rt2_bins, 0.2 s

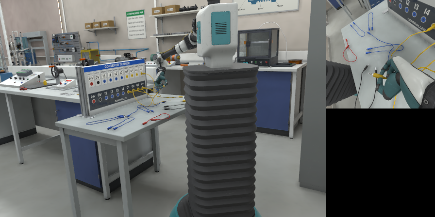R 221 -546 914, -46 62 -63, 86 14 -49, 1, tips 17 35 106, 19 56 108, 7 45 63, -10 43 55, -22 42 50. Base. Camera 373 1421 1256, -7 -97 -25, -99 8 -6

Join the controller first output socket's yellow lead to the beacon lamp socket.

0 132 123 129 128 137 100 254 128 128 128 128 128 128 128 128 128 128 128 128 128 128 128 128 128 128
